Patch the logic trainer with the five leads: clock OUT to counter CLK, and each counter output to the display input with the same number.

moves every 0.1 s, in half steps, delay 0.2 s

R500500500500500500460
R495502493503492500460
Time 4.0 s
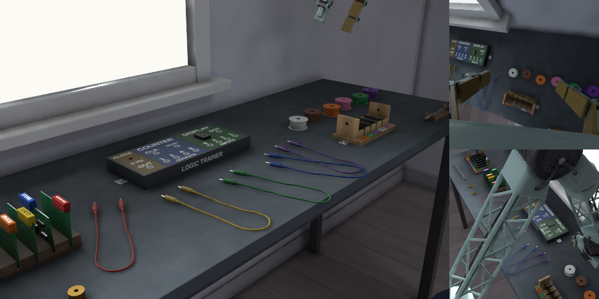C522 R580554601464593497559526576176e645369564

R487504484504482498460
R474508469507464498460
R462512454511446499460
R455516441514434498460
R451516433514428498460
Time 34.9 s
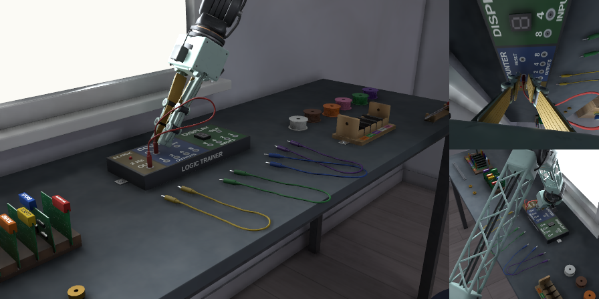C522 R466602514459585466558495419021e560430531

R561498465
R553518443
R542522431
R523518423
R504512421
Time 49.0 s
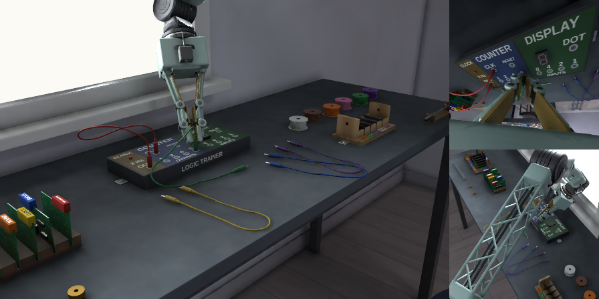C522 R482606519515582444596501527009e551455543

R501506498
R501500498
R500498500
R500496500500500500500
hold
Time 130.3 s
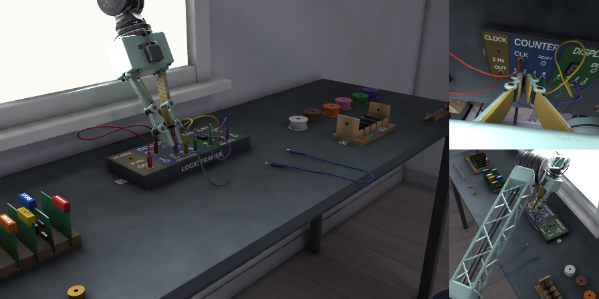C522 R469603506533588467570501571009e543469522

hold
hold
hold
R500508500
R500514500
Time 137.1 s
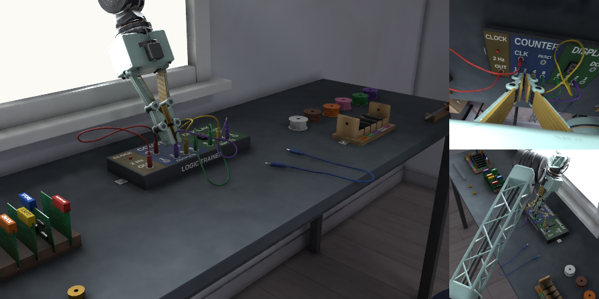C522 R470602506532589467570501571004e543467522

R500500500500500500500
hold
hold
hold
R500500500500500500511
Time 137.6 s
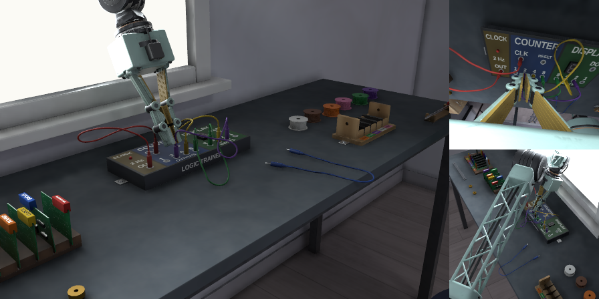C522 R470602506532589468570501571004e543466522

hold
hold
hold
hold
hold
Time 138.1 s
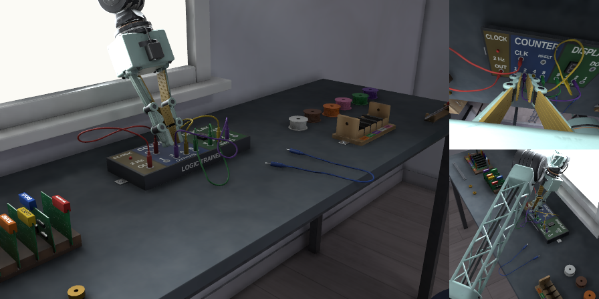C522 R470602506532589468570501571017e543466522

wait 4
R500502500498500499500
R500504500
hold
hold
hold
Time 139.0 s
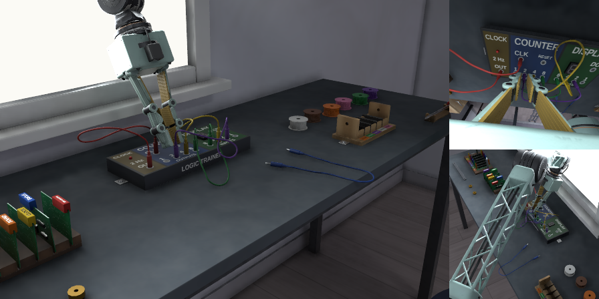C522 R470602506533589467570501571017e543467522

R500486500
R498470499
R500460500500500503500
R503460500505500504500
R511456499523502506500
R515456497544502512500
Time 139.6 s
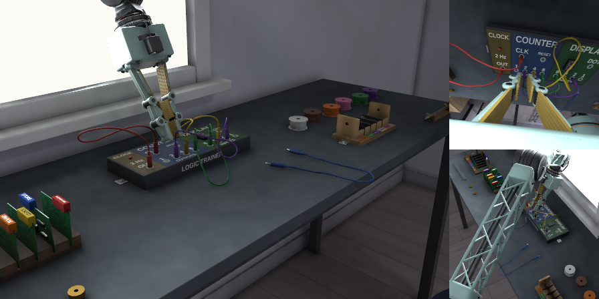C522 R469597506532589467570501571017e544463522

R521456493555500518500
R525460494559498522500
R528466494560496525500
R535468495554492525500
R539472496548490526500
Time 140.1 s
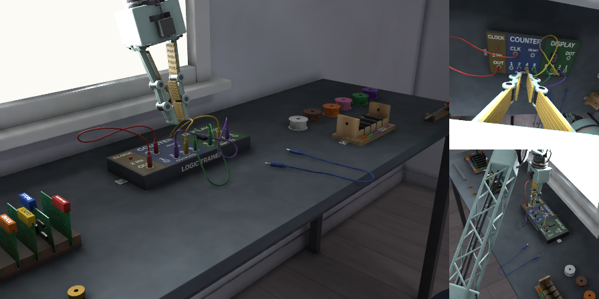C522 R475586505518598505573483567017e557431499

R547478496543488527500
R551480497537486524500
R556486501532484521500
R560492502528484520500
R563498502525484517500
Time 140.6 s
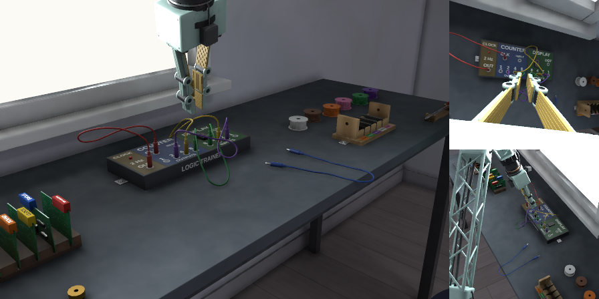C522 R486580505494592539572476566017e569415483

R565500506523484513500
R565506506523484513500
R565512506523482513500
R563514504520482513500
R559518506517480514500
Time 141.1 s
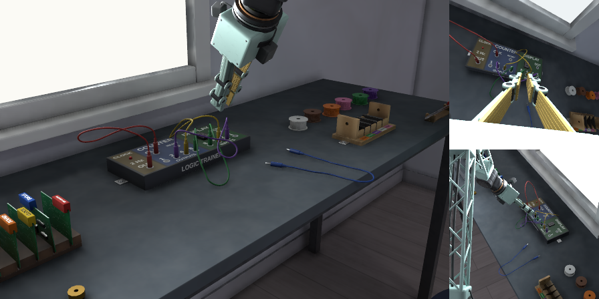C522 R502579505472579555565473571017e577407472

R556520507517478514500
R552524506513478516500
R549528506506478518500
R545528508501476518500
R541532510493476522500
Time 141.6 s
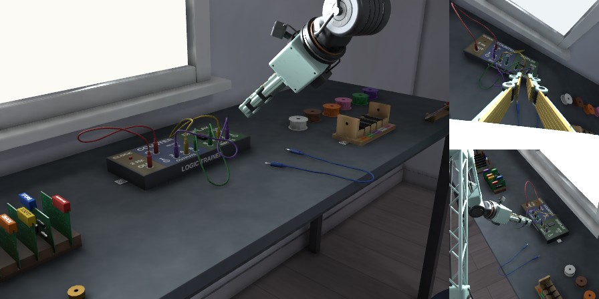C522 R520584507447563557552471580017e574415462

R535536510484480523500
R531544509475484521500
R527548508472488519500
R519550508478492511500
R512550504489496504500
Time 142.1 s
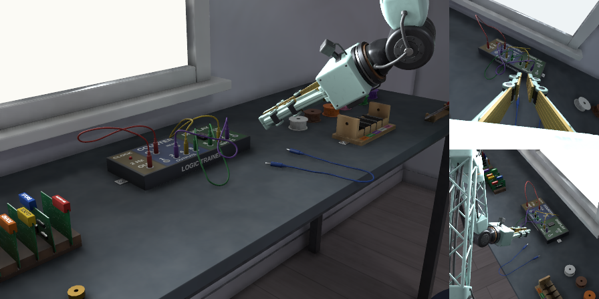C522 R529593508427557539540489591017e562431467

R506544502
R502534501500500497500
R502520501
R502510501
hold
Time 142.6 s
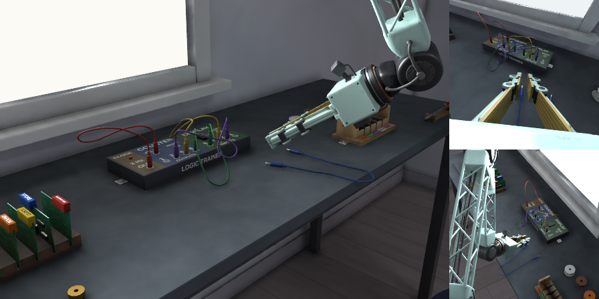C522 R533605509424557531538501593017e551449473

hold
hold
hold
R504514498500498500510
R508528496
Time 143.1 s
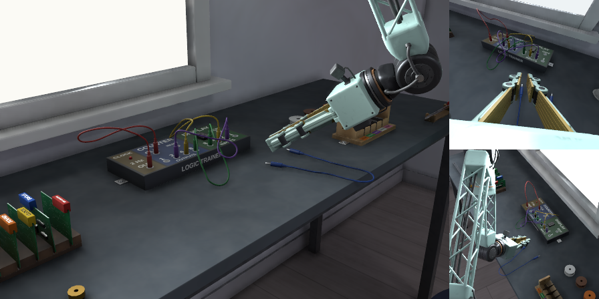C522 R533606509424557531538501593017e551449474

R512538494
R515540494
R512534494
R508524496
R504512498
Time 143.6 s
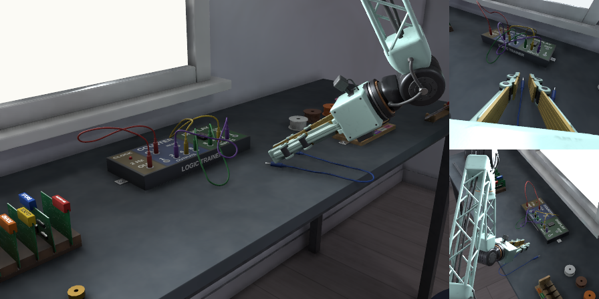C522 R535613507423557530537501593027e548459471

R503504500
hold
hold
hold
R500502500501500498473
hold
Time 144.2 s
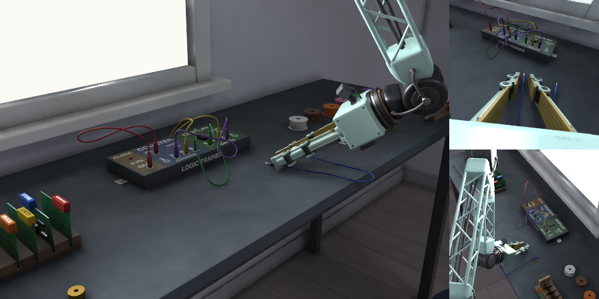C522 R537616507423557530537500593027e547464470

hold
hold
hold
hold
hold
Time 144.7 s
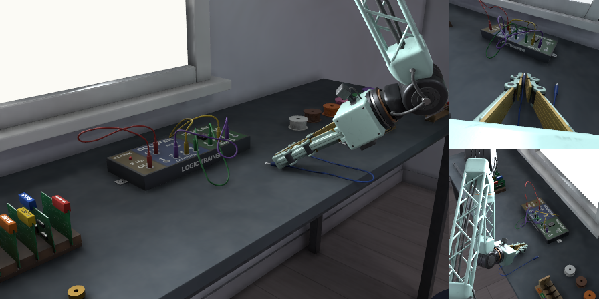C522 R537616507424557530537500593009e547464469

hold
R500482500499500502500
R500464497502500501500
R501444496510500497500
R499432494522504492500
R499432492531512484500
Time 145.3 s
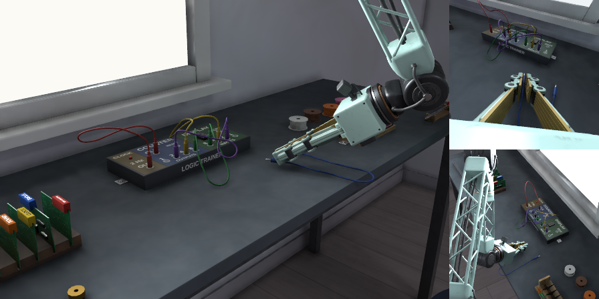C522 R537613507423557530537500593009e548460469

R496436489536520477500
R493446489530528475500
R493456489520532475500
R491462493507534475500
R487468500496536476500
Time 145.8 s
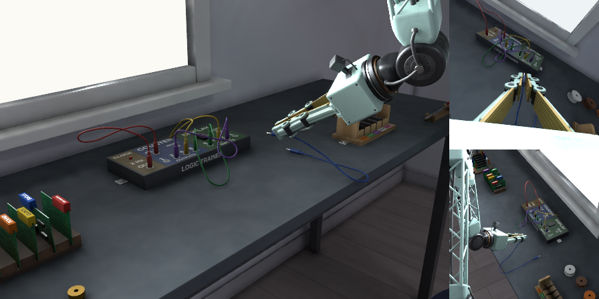C522 R536596505436557551544472585009e565432453

R483470505488536480500
R480474509481534482500
R479478517477534484500
R477482523473534486500
R475486528472532488500
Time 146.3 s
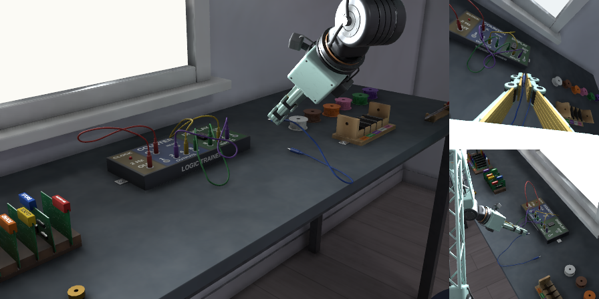C522 R532587506472571565564464568009e578410462

R474488533470532489500
R472494539469532491500
R470500540468530489500
R471504543466528491500
R469506545466528491500
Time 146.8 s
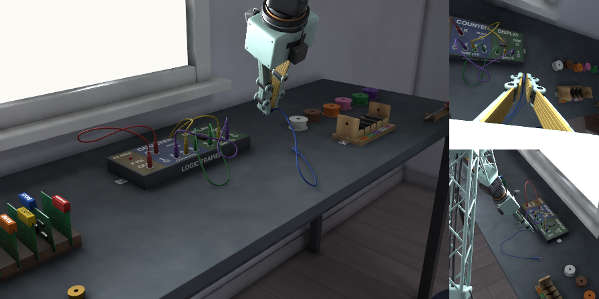C522 R526584513496586550578471555009e578404480

R470508548463528491500
R470512548461528492500
R473516547461526492500
R474518546457524493500
R477520545453524495500
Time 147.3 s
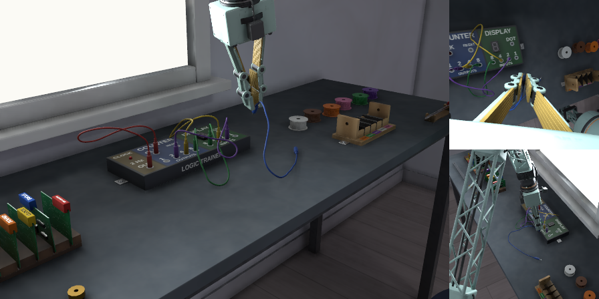C522 R517585525514597519589479541009e574407507

R479524545447524496500
R483528543442524499500
R485530542440524501500
R487530536447520506500
R486532527457514506500
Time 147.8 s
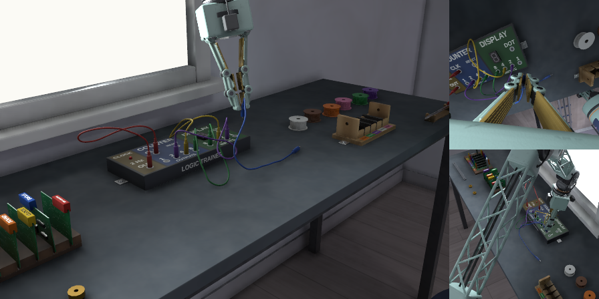C522 R510591538518593468596491526009e568424547

R493530515475510503500
R497526507
R500520500
R500514500
hold
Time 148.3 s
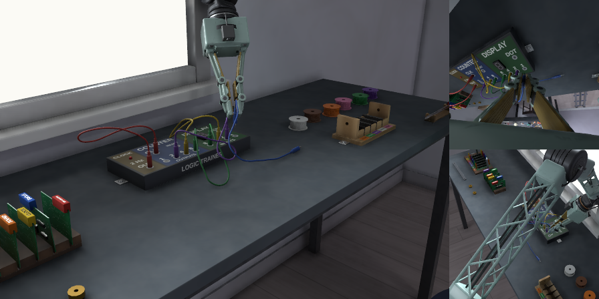C522 R507597544511582443598499518009e566437562

hold
hold
hold
hold
R501508498
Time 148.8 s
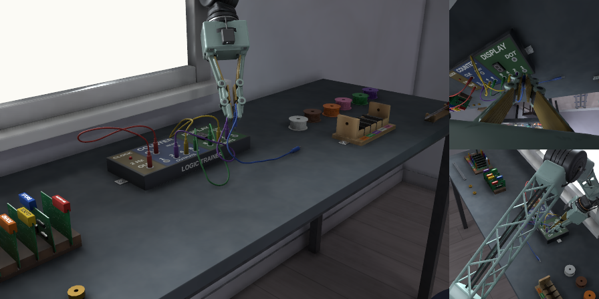C522 R507599544511582444598499518009e565438561

R501514498
R500516500
R500512500
R500512500
R501510498
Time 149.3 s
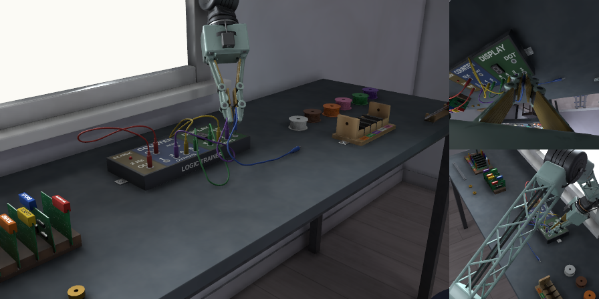C522 R507602544511582444598499518009e565439562

R500506500
hold
hold
R500508500
R500514500
R500520500
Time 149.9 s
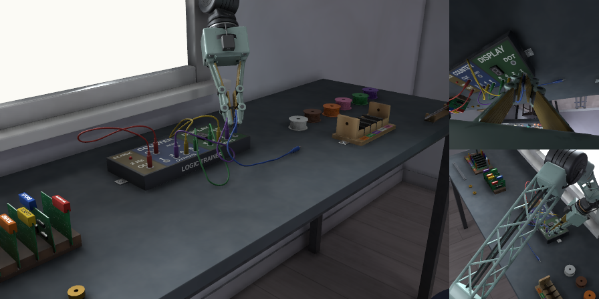C522 R507603543511582444598499518009e564441562

R500520500
R500522500502500501500
R500520500
R500518500
R500520500
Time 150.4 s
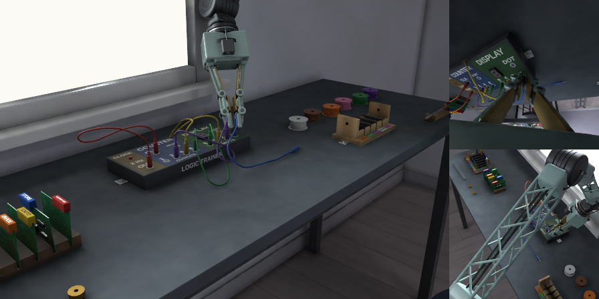C522 R507606543511581443598499518009e563443563

hold
hold
R500512500
R500504500
R500500500
R500496500
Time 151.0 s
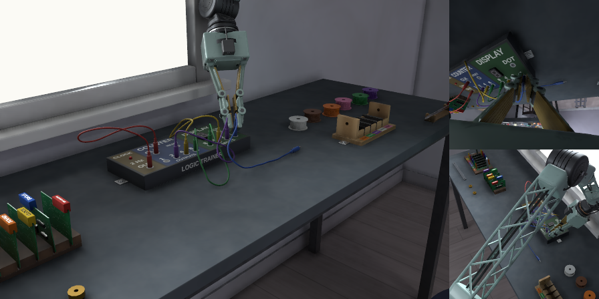C522 R507606543511581443598500518009e563444563

hold
hold
R500500500500500500500
hold
hold
hold
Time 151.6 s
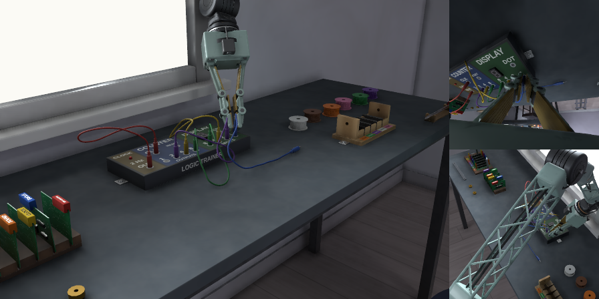C522 R507606543511582444598500518009e563442562

R500500500500500500511
hold
hold
hold
hold
hold
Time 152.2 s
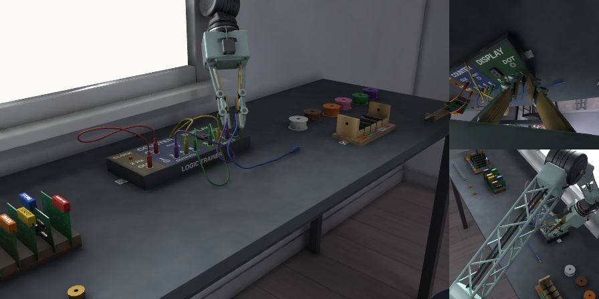C522 R507606543510582444598500518021e563442562

R500480500498500499509
R502458501
R502436501
R504426498503500500500
R509424495515504497500
R516432490527510491500
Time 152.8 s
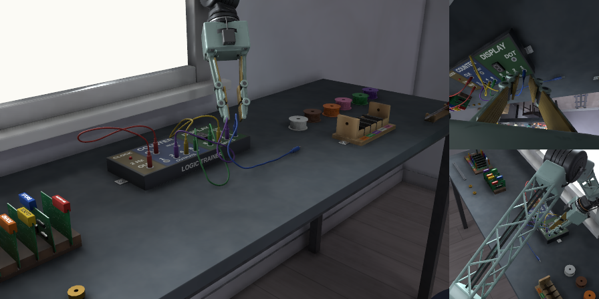C522 R507598543510582444598500518030e566436561

R521444483540516488500
R525456482548518485500
R526464477551516484500
R523476477550516486500
R526482477547516486500
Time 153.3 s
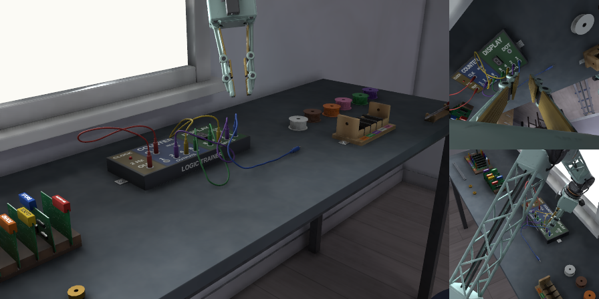C522 R512580540511593466599489504030e576412544

R530488475547516486500
R530496475550516486500
R531502474550516486500
R532506472550516486500
R534514473551518484500
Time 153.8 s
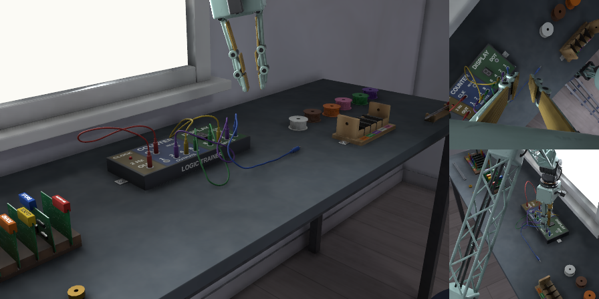C522 R520576534520598505596481481030e578403520

R535522472557520484500
R538532472562522483500
R535538472562522483500
R529544477559520483500
R524548483554518484500
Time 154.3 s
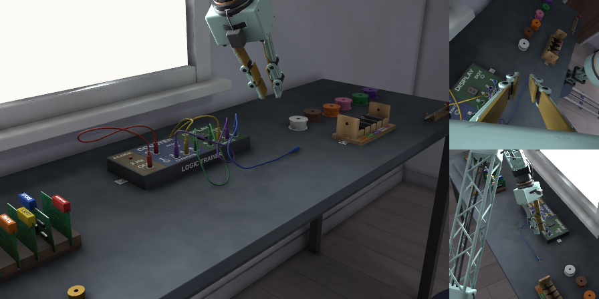C522 R529580527537583543588484455030e567415495

R523558487547516486500
R523568493540514488500
R520572501526508493500
R515572504511504496500
R511560506
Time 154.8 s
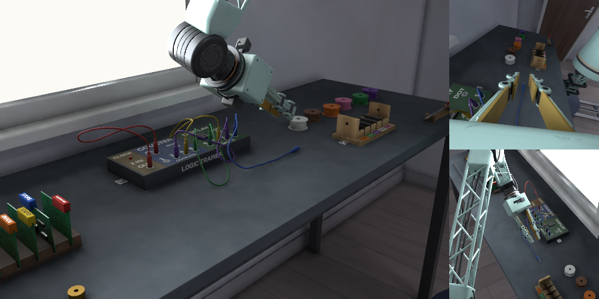C522 R536593522556552565577498436030e550449478

R506550505500500500500
R503530502
R502514501
R500504500
hold
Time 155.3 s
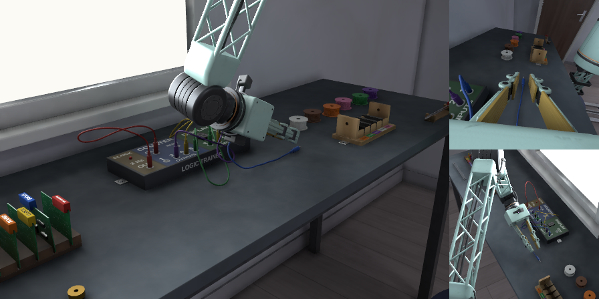C522 R538608523558546567575500434030e545465477

hold
hold
R506510505
R511520512500498500500
R516530518
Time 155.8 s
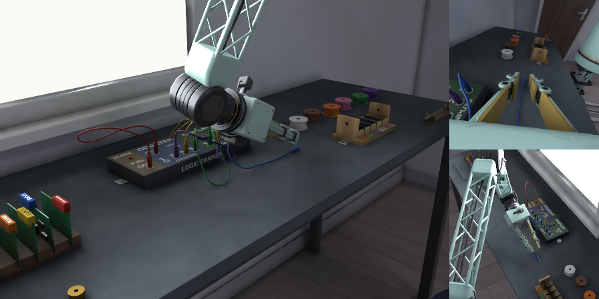C522 R538608523558547567576500435030e545465477

R516532518
R515528517
R511520512499500502500
hold
hold
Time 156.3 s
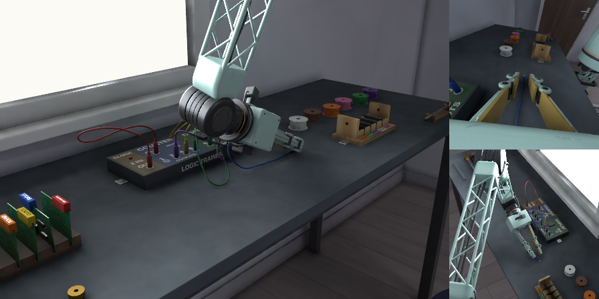C522 R542615528558546567576500435030e543469479

hold
hold
hold
R500500500500500500470
hold
hold
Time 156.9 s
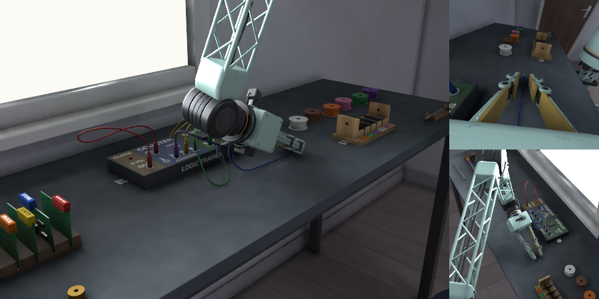C522 R543617528557547567576500435030e543469479

hold
hold
hold
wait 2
R500488500
R500474500500498500500
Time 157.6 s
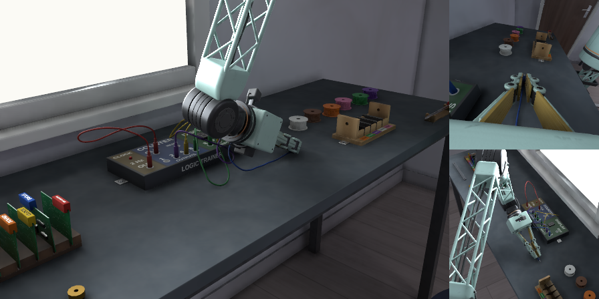C522 R543617528557547567576500435009e543469479

R498454496490494500500
R495440491480488499500
R488432483468480498500
R482432478460474499500
R468432472454470497500
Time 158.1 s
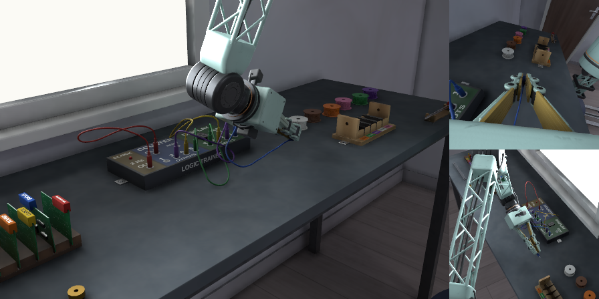C522 R542606527552554566581494442009e547457479

R452432464448468497500
R438436459447468496500
R425440456447466496500
R414444454446466498500
R408452455448468497500
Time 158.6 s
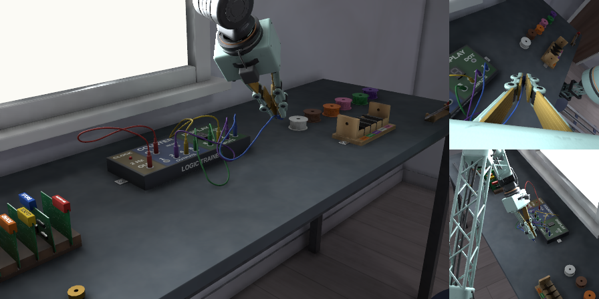C522 R530588518535579550594473477009e562424483

R404460457450470498500
R400468459450470498500
R399474460449470500500
R396482463449468500500
R396492470446468500500
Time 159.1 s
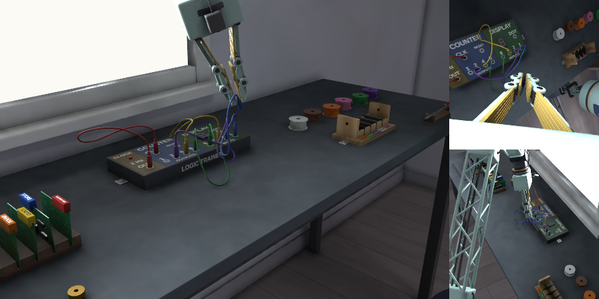C522 R505576506527594520593469521009e568414494

R398502474444468499500
R407512485446470500500
R418524491449472500500
R428536497453474501500
R438554501462480500500
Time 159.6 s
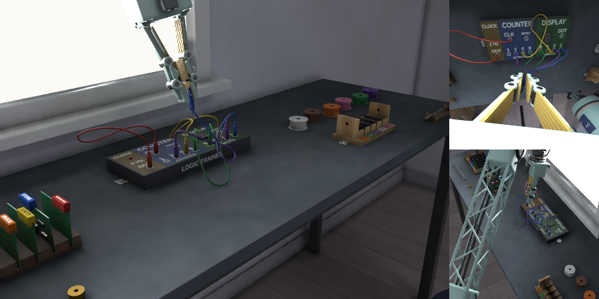C522 R478574499529594484580485559009e557431507

R451566504472486500500
R468576508483494502500
R482576506
R492566504
R498550503
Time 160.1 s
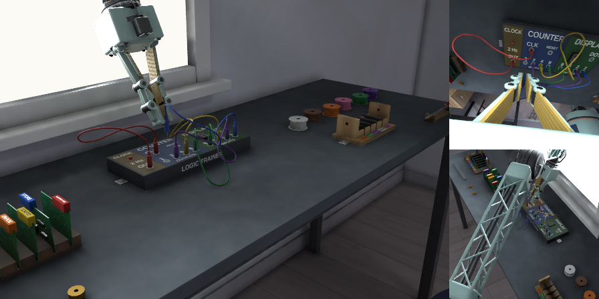C522 R465589500534588466569501572009e544463518

R500530503
R500514500
hold
hold
hold
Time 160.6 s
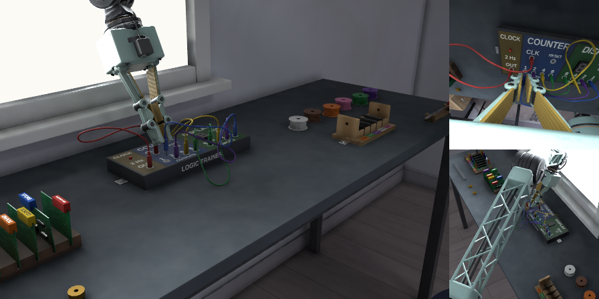C522 R464599501532588465570503571009e542471520

hold
R499506502
R499512502
R499516502
R500514500
R500512500
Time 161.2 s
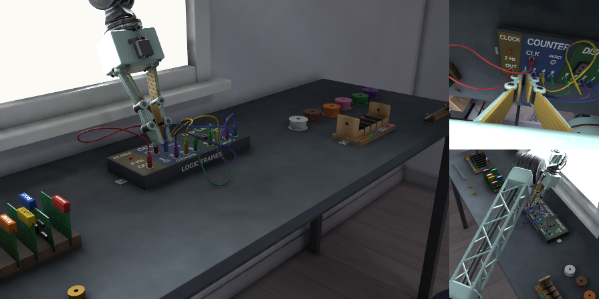C522 R464600501532588466570502571009e542472519

R500510500
hold
hold
hold
hold
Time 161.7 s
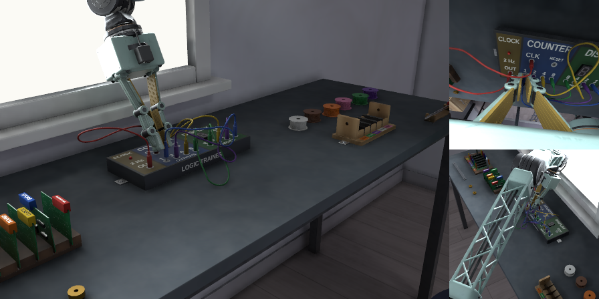C522 R464602501532588465570502571009e541474520

R500508500
R500514500
R500520500
R500522500
R500522500
R500524500
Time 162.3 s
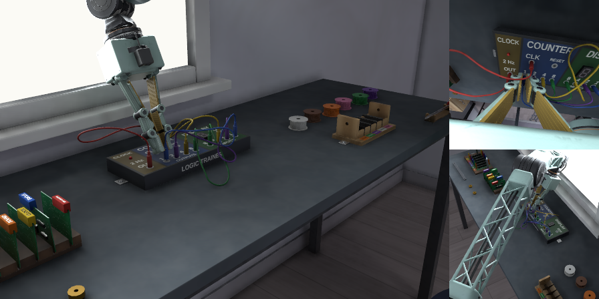C522 R464604501533588465570502571009e541475520

R500524500
hold
hold
hold
hold
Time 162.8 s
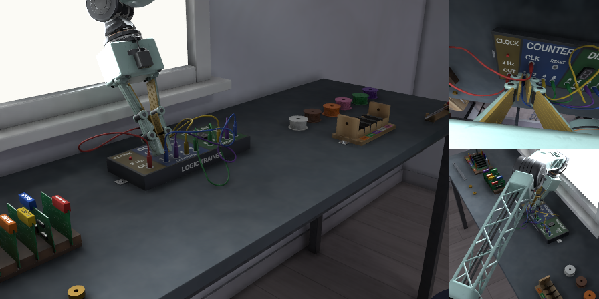C522 R464605501533587464570503571009e540478520

hold
hold
R500510500
R500502500
R500498500
